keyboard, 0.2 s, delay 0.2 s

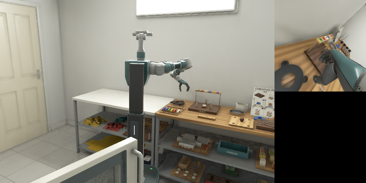R 534 539 2312, 8 100 -1, 99 -8 -11, 56, tips 15 12 124, 21 82 126, 4 82 125, -12 83 122, -27 85 109. Base. Camera 1523, 0 23 97, 100 -1 0

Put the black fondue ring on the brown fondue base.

> d4 f31 w19
